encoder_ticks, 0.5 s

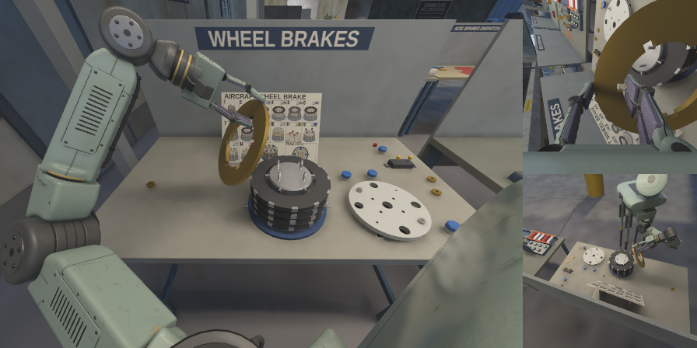R joints -28 91 43 97 55 86 111, 604 -276 339, -22 -79 -57, 14 55 -82, 51. Torso joints 618. Base. Head -34 40. Camera 227 -48 507, 63 -43 -64, -56 -83 0
1733,3080,2541,3157,2677,3021,3312,51,618,0,0,2048,1657,2503

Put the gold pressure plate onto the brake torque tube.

1875,3106,2550,3082,2617,3075,3403,36,619,0,0,2048,1658,2504
